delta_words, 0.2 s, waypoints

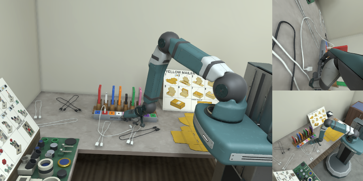R 32 686 1207, 13 86 50, -94 -6 33, 17, tips 17 25 106, 17 69 108, 6 44 74. Base. Camera 707, 4 37 93, 100 -10 0

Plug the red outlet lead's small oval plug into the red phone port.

R down 11 near 6 tipaway 3 ccw 3 tipright 1 open 1t500501501i500500499 B500500500
